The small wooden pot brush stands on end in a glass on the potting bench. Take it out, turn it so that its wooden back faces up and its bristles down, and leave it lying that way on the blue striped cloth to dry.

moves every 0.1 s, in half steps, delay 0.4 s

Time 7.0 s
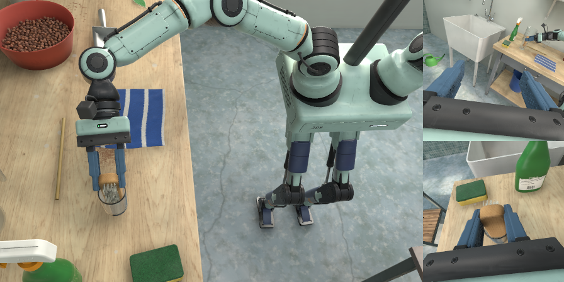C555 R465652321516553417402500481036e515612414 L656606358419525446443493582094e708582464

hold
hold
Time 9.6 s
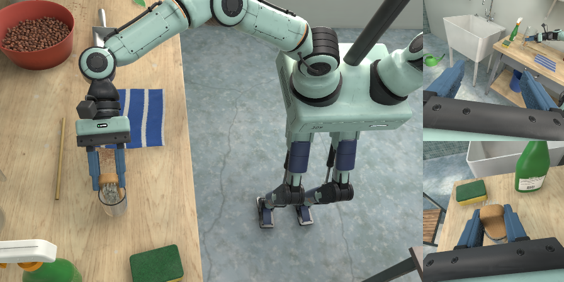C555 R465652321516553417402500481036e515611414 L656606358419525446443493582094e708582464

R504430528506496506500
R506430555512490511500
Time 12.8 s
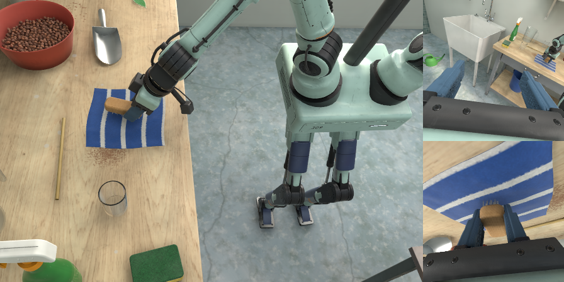C555 R465673385452587509481500402035e547580412 L656606358419525446443493582094e708582464

R500516500
R502516499
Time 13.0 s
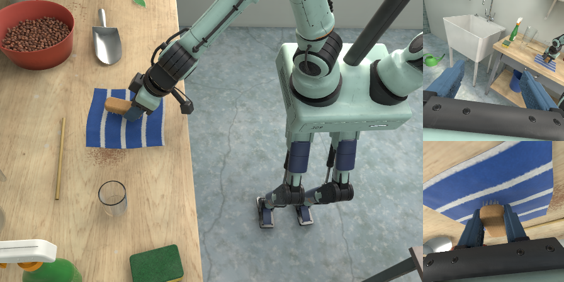C555 R465673385452587509481500402035e547580412 L656606358419525446443493582094e708582464

R500500500
hold
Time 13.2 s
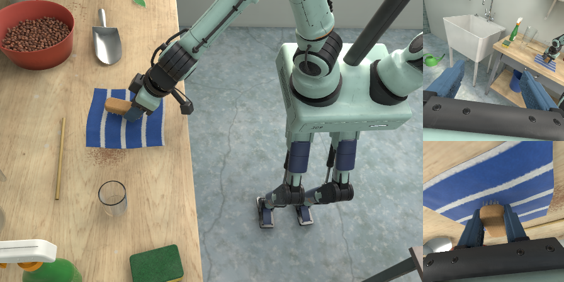C555 R465674385452587510481500402035e546580413 L656606358419525446443493582094e708582464

hold
hold
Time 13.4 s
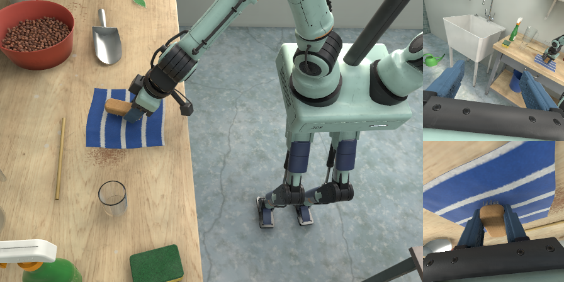C555 R465675385452587510481500402035e545581413 L656606358419525446443493582094e708582464

hold
hold
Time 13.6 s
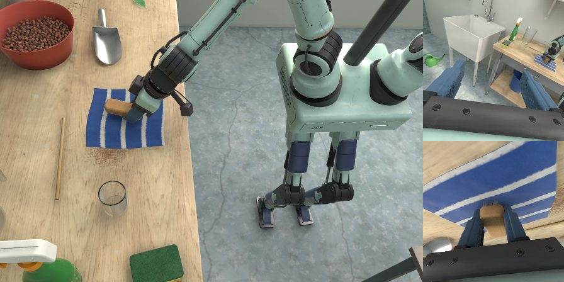C555 R465675385451587510481500402035e545581413 L657606358419525446443493582094e708582464

R500500500500500500523
hold
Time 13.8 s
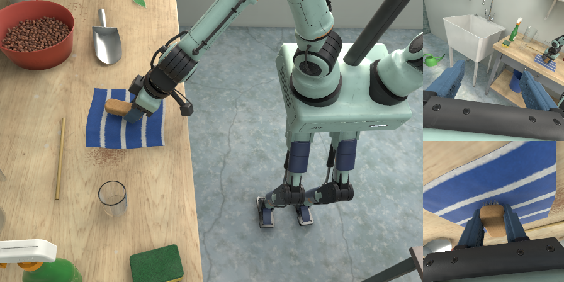C555 R465675385452587510481500402035e545581413 L656606358419525446443493582094e708582464

R502500499
hold
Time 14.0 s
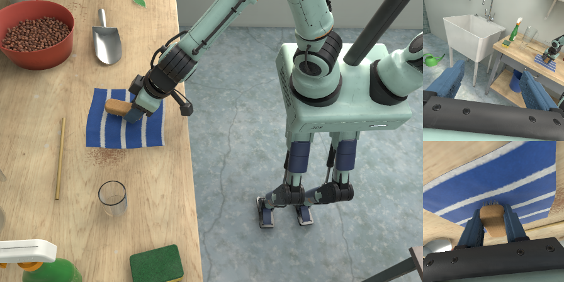C555 R465675385452587510481500402035e545581413 L657606358419525446443493582094e708582464

R500500500500500500509
R502492499
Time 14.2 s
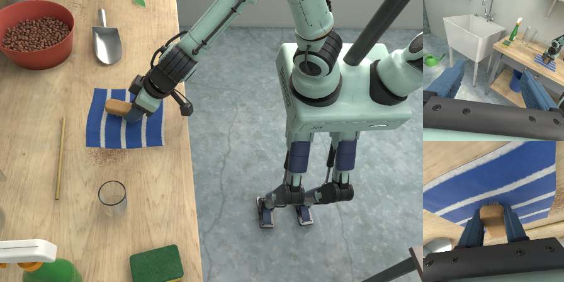C555 R465675385452587510481500402037e545581413 L656606358419525446443493582094e708582464

R506480499500500500509
R515456498
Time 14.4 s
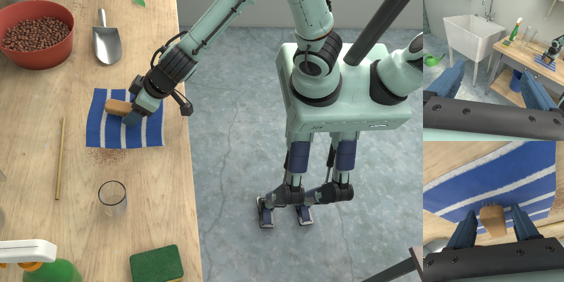C555 R465675385452587510481500402058e545581413 L656606358419525446443493582094e708582464

R526432496500500500509
R534410493
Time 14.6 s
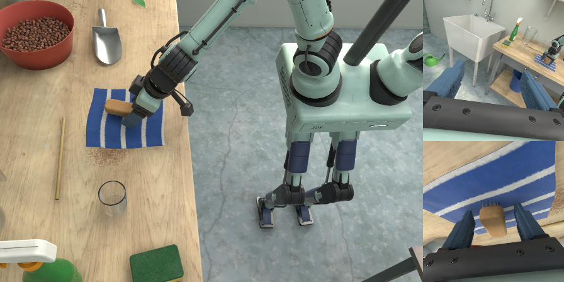C555 R465675385452587510481500402067e545581413 L656606358419525446443493582094e708582464

R537396491500500500509e608476440
R536400489e595482455
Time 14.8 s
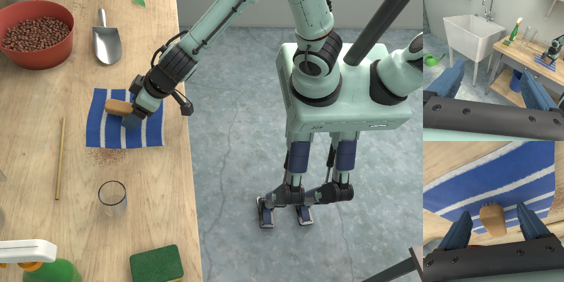C555 R466674385452587510481500402076e546580413 L656606358419525446443493582094e708582464

R530414491e575488472
R522440493e550492483
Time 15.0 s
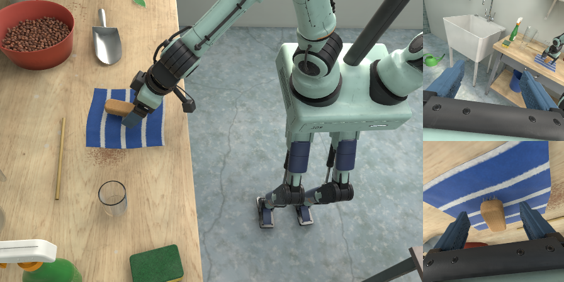C555 R466671385452587510481500402085e551579410 L656606358419525446443493582094e708582464

hold
hold
